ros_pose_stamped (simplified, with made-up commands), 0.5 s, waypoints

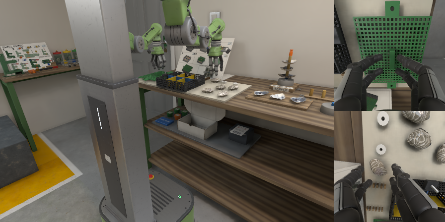R 587 -61 893, 0 1 -100, -99 -15 0, 62, tips 19 -65 147, 18 13 157, -18 7 156, -18 -51 147. L 514 363 890, 0 0 -100, 4 100 0, 30, tips 18 23 146, 18 -23 146, -18 -23 146, -18 23 147. Base. Camera -502 -716 1180, 65 65 -40, 69 -72 -6
right_pose: {position: {x: 0.5868, y: -0.0613, z: 0.8931}, orientation: {x: -0.757, y: 0.653, z: 0.002, w: 0.001}}
right_gripper: {position: 0.0617}
right_thumb: {thumb_x: 0.0186, thumb_y: -0.0647, thumb_z: 0.1469}
right_index: {index_x: 0.0184, index_y: 0.0130, index_z: 0.1566}
right_middle: {middle_x: -0.0184, middle_y: 0.0074, middle_z: 0.1555}
right_ring: {ring_x: -0.0184, ring_y: -0.0510, ring_z: 0.1466}
left_pose: {position: {x: 0.5144, y: 0.3630, z: 0.8895}, orientation: {x: -0.018, y: -1.000, z: 0.002, w: 0.001}}
left_gripper: {position: 0.0299}
left_thumb: {thumb_x: 0.0183, thumb_y: 0.0233, thumb_z: 0.1462}
left_index: {index_x: 0.0184, index_y: -0.0226, index_z: 0.1462}
left_middle: {middle_x: -0.0184, middle_y: -0.0228, middle_z: 0.1464}
left_ring: {ring_x: -0.0184, ring_y: 0.0226, ring_z: 0.1468}
base: {forward: 0.0000, left: 0.0000, turn_left: 0.000}

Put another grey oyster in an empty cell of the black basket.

right_pose: {position: {x: 0.5860, y: -0.0606, z: 0.8899}, orientation: {x: -0.757, y: 0.653, z: -0.001, w: -0.002}}
right_gripper: {position: 0.0668}
right_thumb: {thumb_x: 0.0186, thumb_y: -0.0692, thumb_z: 0.1459}
right_index: {index_x: 0.0184, index_y: 0.0162, index_z: 0.1570}
right_middle: {middle_x: -0.0184, middle_y: 0.0116, middle_z: 0.1562}
right_ring: {ring_x: -0.0184, ring_y: -0.0589, ring_z: 0.1466}
left_pose: {position: {x: 0.5142, y: 0.3633, z: 0.8896}, orientation: {x: -0.018, y: -1.000, z: 0.002, w: 0.001}}
left_thumb: {thumb_x: 0.0183, thumb_y: 0.0226, thumb_z: 0.1456}
left_index: {index_x: 0.0184, index_y: -0.0229, index_z: 0.1462}
left_middle: {middle_x: -0.0184, middle_y: -0.0231, middle_z: 0.1464}
left_ring: {ring_x: -0.0184, ring_y: 0.0229, ring_z: 0.1469}
base: {forward: -0.0001, left: 0.0000, turn_left: 0.000}
